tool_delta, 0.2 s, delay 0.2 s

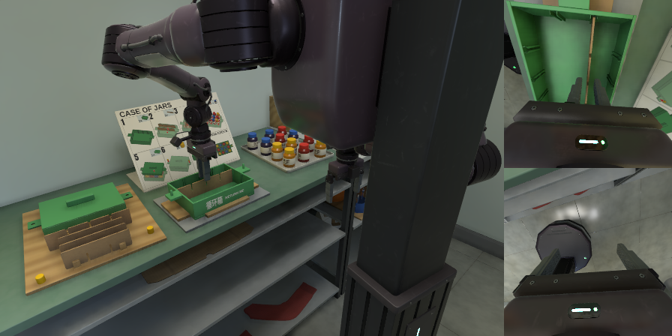R 285 544 913, 0 100 0, 88 0 48, 110. L -175 469 933, 0 100 1, -63 -1 78, 22. Base. Camera 1349, -2 43 90, 100 4 0

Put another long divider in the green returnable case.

R500499500500500500500 L589502486500500501503
